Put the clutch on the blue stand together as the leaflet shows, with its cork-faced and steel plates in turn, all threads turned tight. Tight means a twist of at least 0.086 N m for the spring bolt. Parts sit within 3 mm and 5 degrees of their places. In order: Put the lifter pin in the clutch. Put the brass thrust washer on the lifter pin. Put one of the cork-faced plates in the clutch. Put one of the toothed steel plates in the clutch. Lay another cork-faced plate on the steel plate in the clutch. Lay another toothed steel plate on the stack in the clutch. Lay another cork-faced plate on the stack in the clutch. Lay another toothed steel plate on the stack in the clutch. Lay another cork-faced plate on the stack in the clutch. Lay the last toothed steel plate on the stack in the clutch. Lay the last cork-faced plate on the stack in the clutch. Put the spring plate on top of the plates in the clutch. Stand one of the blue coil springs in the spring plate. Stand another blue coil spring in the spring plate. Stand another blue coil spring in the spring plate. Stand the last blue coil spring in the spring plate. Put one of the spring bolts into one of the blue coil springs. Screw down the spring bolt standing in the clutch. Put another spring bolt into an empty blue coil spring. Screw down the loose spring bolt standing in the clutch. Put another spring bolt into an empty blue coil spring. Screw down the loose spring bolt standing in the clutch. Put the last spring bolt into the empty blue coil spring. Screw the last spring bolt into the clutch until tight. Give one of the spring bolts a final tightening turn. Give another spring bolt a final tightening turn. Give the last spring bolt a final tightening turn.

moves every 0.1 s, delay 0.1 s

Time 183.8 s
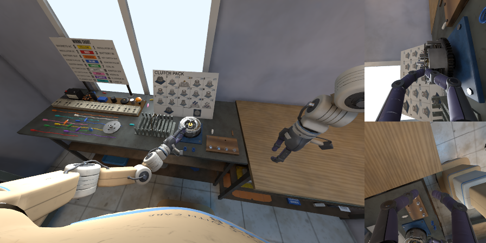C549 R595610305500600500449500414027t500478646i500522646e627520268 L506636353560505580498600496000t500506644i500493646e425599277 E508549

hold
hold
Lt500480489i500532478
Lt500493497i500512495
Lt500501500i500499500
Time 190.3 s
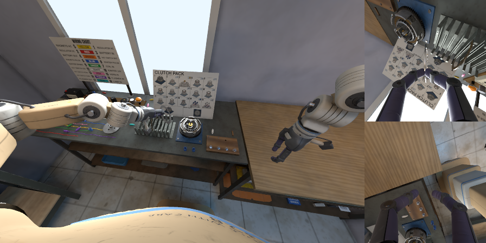C549 R595610305500600500449500414027t500478646i500522646e628520268 L478611359549558565422563501000t500505644i500494646e389561294 E508549

L528510493504493466500
L529511493504492466500
L530512492504492466500
L532513492504492467500
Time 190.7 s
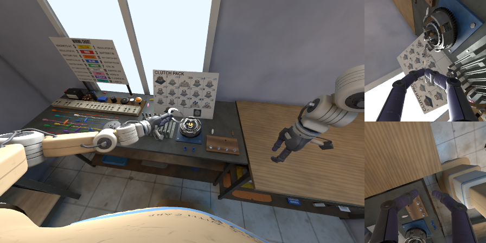C549 R595610305500600500449500414027t500478646i500522646e628520268 L491615356563528572462592497000t500505644i500494646e398581286 E508549

L532514492504493469500
L529519492503495478500
L523524493502497489500
L513525495501498496500e532514492
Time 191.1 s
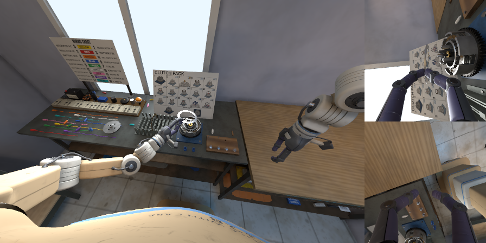C549 R595610305500600500449500414027t500478646i500522646e628520268 L504621354563502578497600499000t500505644i500494646e416597278 E508549

L504521497
L500512498
hold
hold
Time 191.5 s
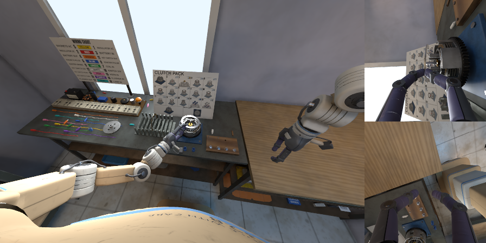C549 R595610305500600500449500414027t500478646i500522646e627520268 L506629353562500579499600500000t500505644i500494646e422599276 E508549

hold
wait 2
L499498500
hold
hold
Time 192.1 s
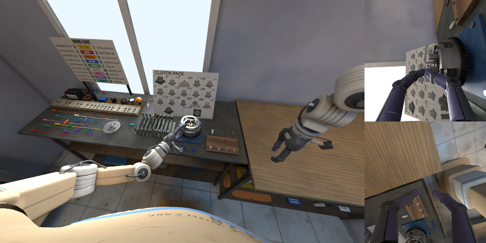C549 R595610305500600500449500414027t500478646i500522646e628520268 L506629354562501579499600500000t500505644i500494646e422599277 E508549

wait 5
Lt500474483i500540468
L499499499
L500499499500499499500
L500501499
L500505499
L500507499
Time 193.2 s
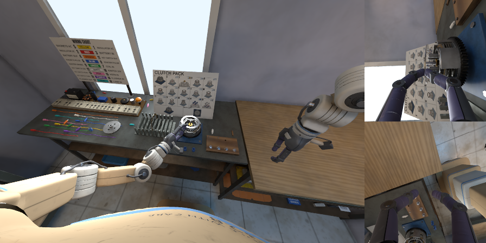C549 R595610305500600500449500414027t500478646i500522646e628520268 L506630354561500579500600500000t500505644i500494646e423599276 E508549

L499508499
L499508499
L499507499
L499504499
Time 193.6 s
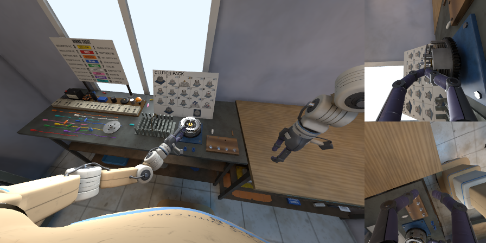C549 R595610305500600500449500414027t500478646i500522646e627520268 L506634354561500579500600500000t500505644i500494646e426600275 E508549

L499501499
hold
hold
hold
L498500498t500485492i500525485
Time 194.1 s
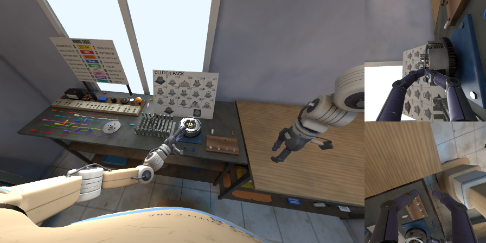C549 R595610306500600500449500414027t500478646i500522646e627520268 L506635354561500579500600500000t500505644i500494646e427601275 E508549

L497500497t500499499i500503499
L496500495t500502500i500498500
L494501492t500504500i500497500
L488500486i500499499
